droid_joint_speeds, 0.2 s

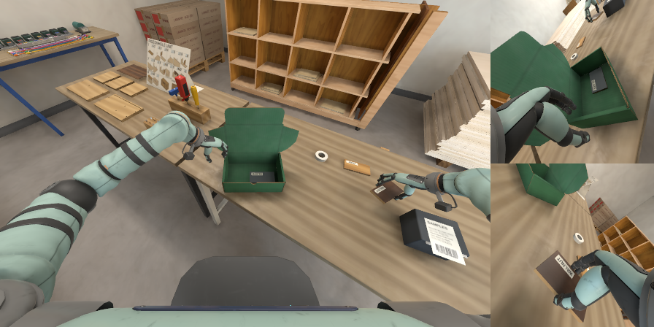R joints -6 70 3 86 114 -65 -28, 385 -525 82, 0 0 -100, 87 49 0, 52, tips 14 11 105, 18 76 107, 3 75 105. L joints 48 43 -42 96 91 -77 10, 499 108 136, 0 0 -100, -50 87 0, 44, tips 12 -11 105, 17 -67 105, 4 -68 105. Torso joints 336. Base. Head 0 49. Camera 92 -1 610, 62 0 -78, 0 -100 0

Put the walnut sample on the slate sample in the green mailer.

[-0.04, 0.08, -0.14, 0.46, -0.40, 0.31, 0.58, 0.54, 0.000, 0.000, 0.000, 0.000, 0.000, 0.000, 0.000, 0.000, 0.000, -0.01, 0.01, 0.01, 0.01, 0.00, 0.00, -0.01, 0.46, 0.000, 0.000, 0.000, 0.000, 0.000, 0.000, 0.000, 0.000, 0.000, 0.000, 0.000, 0.000, 0.00, 0.00, 0.00]
